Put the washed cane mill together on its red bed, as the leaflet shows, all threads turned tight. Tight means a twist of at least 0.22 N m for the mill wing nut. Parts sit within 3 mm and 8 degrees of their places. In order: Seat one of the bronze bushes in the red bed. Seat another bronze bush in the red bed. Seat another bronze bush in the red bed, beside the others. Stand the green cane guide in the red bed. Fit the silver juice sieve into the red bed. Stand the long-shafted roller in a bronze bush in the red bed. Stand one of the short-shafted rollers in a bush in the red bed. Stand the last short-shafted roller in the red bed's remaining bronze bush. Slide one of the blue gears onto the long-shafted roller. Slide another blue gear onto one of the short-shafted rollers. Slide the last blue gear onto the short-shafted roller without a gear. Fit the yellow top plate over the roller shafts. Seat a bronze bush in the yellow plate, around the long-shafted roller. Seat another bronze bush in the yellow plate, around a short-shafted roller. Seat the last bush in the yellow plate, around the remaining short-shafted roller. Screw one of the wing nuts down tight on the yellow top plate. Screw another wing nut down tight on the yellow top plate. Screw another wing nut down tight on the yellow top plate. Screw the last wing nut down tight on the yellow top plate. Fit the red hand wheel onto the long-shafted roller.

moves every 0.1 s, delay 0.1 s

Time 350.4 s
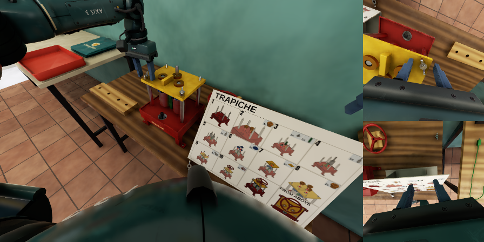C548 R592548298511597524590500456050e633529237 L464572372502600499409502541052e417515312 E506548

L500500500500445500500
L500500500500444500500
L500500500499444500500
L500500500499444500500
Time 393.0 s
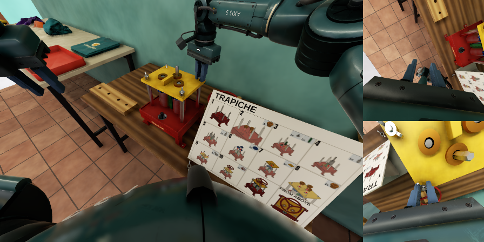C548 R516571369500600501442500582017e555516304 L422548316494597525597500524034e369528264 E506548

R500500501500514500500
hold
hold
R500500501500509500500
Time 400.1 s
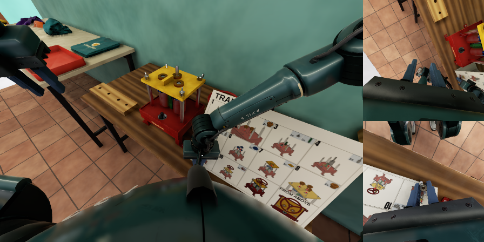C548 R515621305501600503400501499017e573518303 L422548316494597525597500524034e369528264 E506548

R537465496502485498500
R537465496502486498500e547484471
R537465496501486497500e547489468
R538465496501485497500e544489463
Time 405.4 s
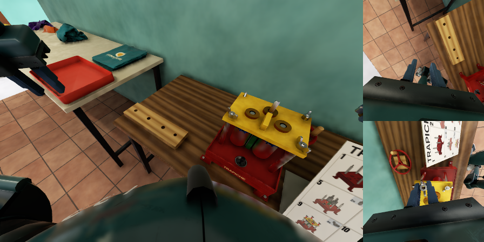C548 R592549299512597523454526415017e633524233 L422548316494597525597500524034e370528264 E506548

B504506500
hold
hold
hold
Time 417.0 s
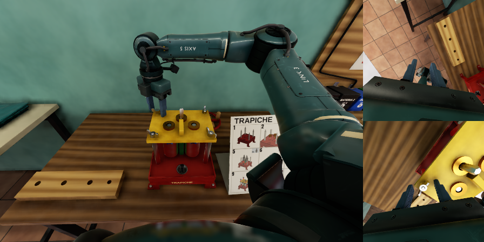C540 R476573351500600501585501448052e550519338 L386551250480597516562500579034e376531176 E468540

R500500500500444500500
R500500500500445500500
R500500500500444500500
R500500500500444500500e500503501
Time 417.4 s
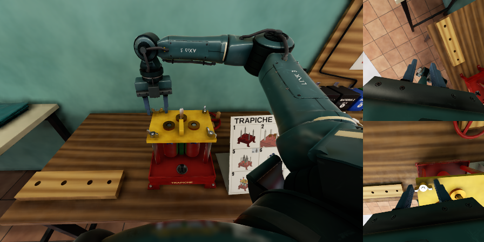C540 R476574351500600500596500528052e550522339 L386551250480597516562500579034e376530176 E468540

R500501500500445500500
R500500500500448500460
R500500500500467500460
R500500500500488500460
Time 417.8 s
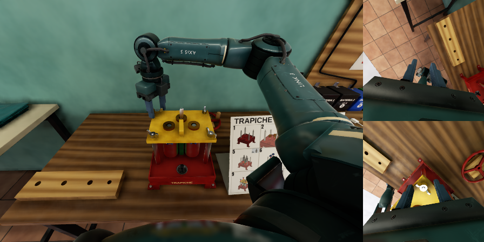C540 R476574351499600500546500589049e551524339 L386551250480597516562500579034e376531176 E468540

R500500500500498500467
hold
hold
hold
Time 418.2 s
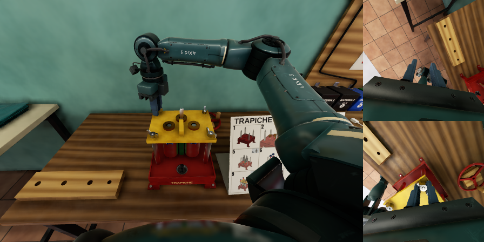C540 R476574351499600500536500593017e551524340 L386551250480597516562500579034e376531176 E468540

hold
R500500500500504500500
R500500500500523500500
R500500500500544500500e499492498
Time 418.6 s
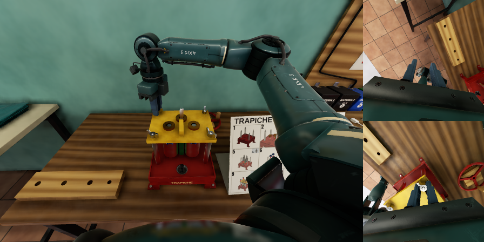C540 R476574351499600500538500592016e551524340 L386551250480597516562500579034e376531176 E468540

R500500500500554500500
R500500500500555500500
R500500500500555500500
R500500500500555500500
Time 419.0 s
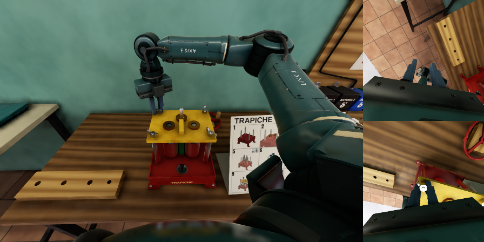C540 R476574351499600500590500544016e551522339 L386551250480597516562500579034e376530176 E468540

R500500500500556500500e499493498
R500500500500556500500
R500500500500556500500
R500500500500556500500
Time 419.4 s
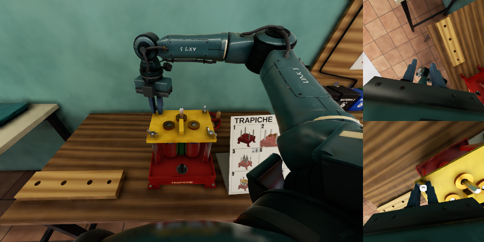C540 R476574351499600500593501464016e550519338 L386551250480597516562500579034e376530176 E468540

R500500500500556500500e499492498
R500500500500555500500
R501500500500556500500
R501500500500556499500
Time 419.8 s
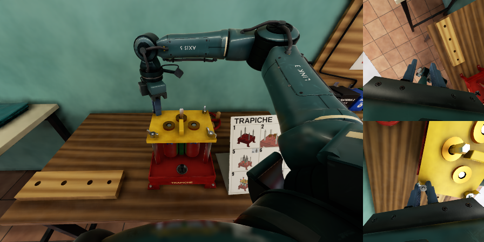C540 R476574351499600500536501407016e550517338 L386551250480597516562500579034e376531176 E468540

R501500500500556499500e498491497
R501500500500556500500
R501500500500556500500
R501500500500556499500
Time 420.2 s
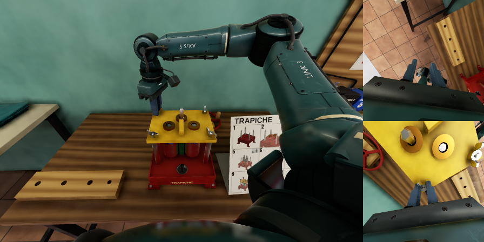C540 R476574351499600500456500410016e550514337 L386551250480597516562500579034e376531176 E468540

R501500500500555499500e498490496
R501500500500556500500
R501500500500556500500
R501500500500556499500
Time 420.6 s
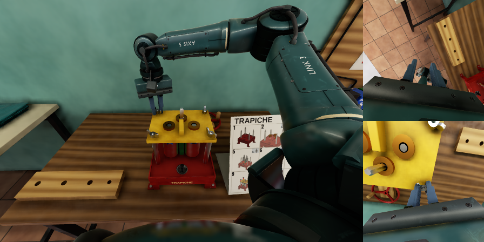C540 R476574351500600500404500472016e549511335 L386551250480597516562500579034e376531176 E468540

R501500500500555499500e496489495
R501500500500556499500
R500500500500556499500
R500500500500555500500
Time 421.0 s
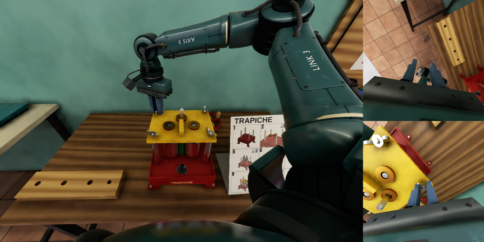C540 R476574351500600500415500552016e548506333 L386551250480597516562500579034e376531176 E468540

R500500500500556500500
R500500500500552500500e495487493
R500500500500533500500
hold
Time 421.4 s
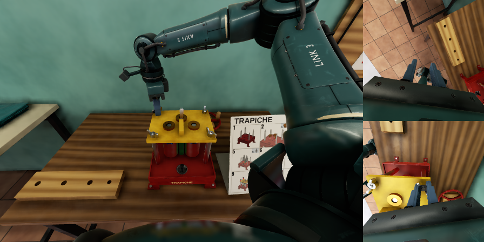C540 R476574351499600500479500598016e547502331 L386551250480597516562500579034e376531176 E468540

hold
hold
R500500500500500500536
hold
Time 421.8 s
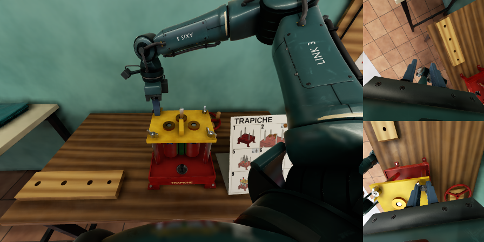C540 R476574351499600500489500599016e546501330 L386551250480597516562500579034e376531176 E468540

hold
hold
hold
hold
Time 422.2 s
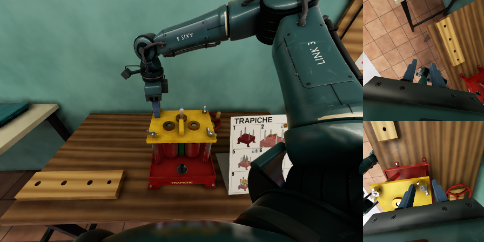C540 R476574351499600500489500599048e546501330 L386551250480597516562500579034e376531176 E468540

R500500500500488499500
R500500500500467499500
R500500500500453500500
R501500500500448500500
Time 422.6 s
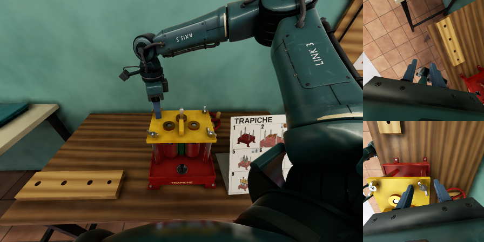C540 R476574351500600500467500594052e547503331 L386551250480597516562500579034e376531176 E468540

R500500500500447500500
R500500500500447500500
R500500500499447500500
R500500500499447500500e502507503
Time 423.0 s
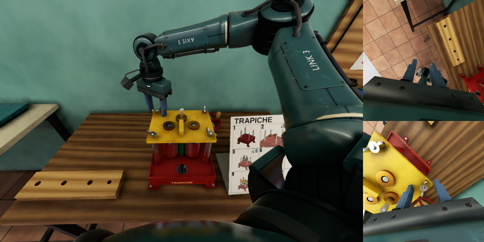C540 R476574351500600501410500543052e548507334 L386551250480597516562500579034e376531176 E468540

R500500501500447500500
R500500500500447500500
R500500500500448500500
R500500500500447500500
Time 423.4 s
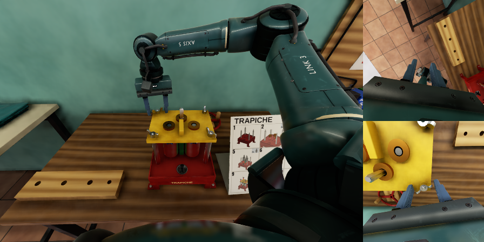C540 R476574351500600500406500466052e549511335 L386551250480597516562500579034e376531176 E468540

R499500500500447500500e501506502
R499501499499447500500
R500500500499447500500
R501500500500447500500e502505502
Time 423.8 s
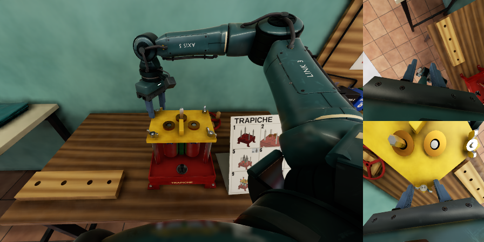C540 R475574351500600500458500409052e550514337 L386551250480597516562500579034e376530176 E468540

R500501500500447500500
R500500500500447500500
R500500500500459500460
R500500500500480500460
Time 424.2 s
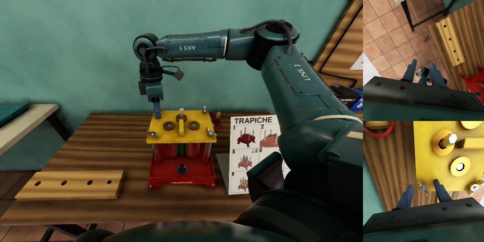C540 R476574351500600501534501406052e550517338 L386551250480597516562500579034e376531176 E468540

R500500500500495500460
R500500500500500500466
hold
hold
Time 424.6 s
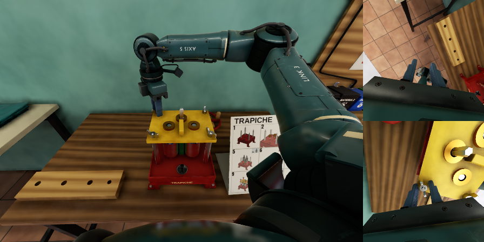C540 R476574351500600501551501414023e550518338 L386551250480597516562500579034e376531176 E468540

hold
hold
R500500500500512500500
R500500500500534500500e499494498
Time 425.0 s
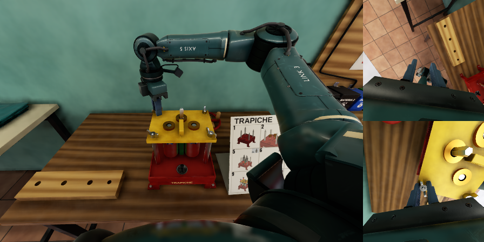C540 R476574351500600501549501413017e550518338 L386551250480597516562500579034e376531176 E468540

R500500500500549500500
R500500500500554500500
R500500500500554500500e499492497
R500500500500554500500
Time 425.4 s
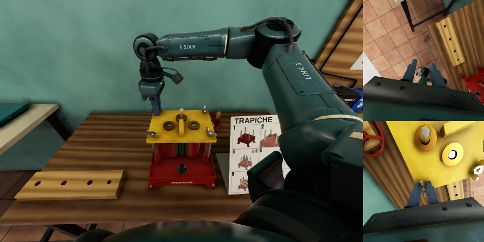C540 R476574351500600500480500402017e550516337 L386551250480597516562500579034e376531176 E468540

R500500500500555500500
R500500500501555500500
R500500500501555500500e499490496
R500500500500554500500
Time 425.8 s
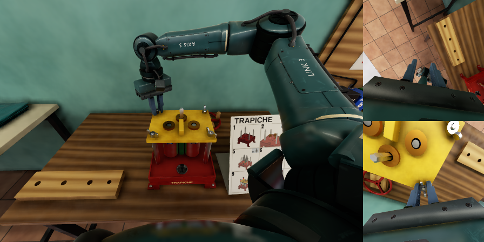C540 R476574351500600500415500447017e550513336 L386551250480597516562500579034e376530176 E468540

R500500500500555500500
R500500500500555500500
R501500500500554500500e498489495
R501500500500554500500
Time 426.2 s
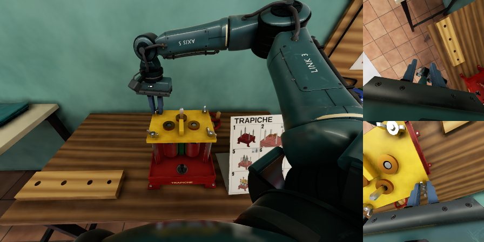C540 R476574351500600500403500525017e549509334 L386551250480597516562500579034e376530176 E468540

R501500500500555499500
R501500500500555499500
R501500500500555500500
R501500500500555500500
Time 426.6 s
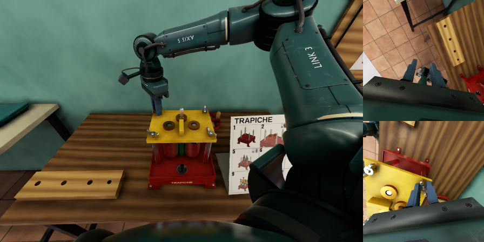C540 R476574351500600500452500588017e548505332 L386551250480597516562500579034e376530176 E468540

R501500500500542500500
R501500500500520499500e496493496
hold
R500500500500501500500
